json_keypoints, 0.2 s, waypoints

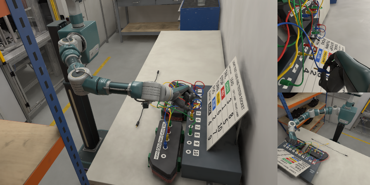R 754 -378 199, 78 -8 -62, 16 98 7, 1, tips 17 36 106, 18 57 108, 6 45 62, -11 44 55, -22 42 50. Base. Camera 780 -1138 788, -28 79 -55, 96 27 -10
{"arm": {"points": [660.3, -368.8, 274.0, 751.9, -388.4, 198.3, 755.2, -368.1, 199.8], "thumb": [17.1, 35.6, 105.9], "index": [18.5, 57.4, 107.7], "middle": [6.4, 44.9, 62.2], "ring": [-10.6, 43.7, 55.2], "little": [-22.3, 42.5, 50.2]}, "base": [0.0, 0.0, 0.000]}

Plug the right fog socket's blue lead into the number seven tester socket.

{"arm": {"points": [648.8, -371.8, 261.3, 740.4, -391.4, 185.6, 743.7, -371.2, 187.1], "thumb": [18.1, 43.9, 101.3], "index": [19.4, 49.5, 103.0], "middle": [6.3, 45.0, 63.1], "ring": [-10.8, 43.7, 55.0], "little": [-21.9, 42.5, 50.3]}, "base": [0.0, 0.1, 0.000]}
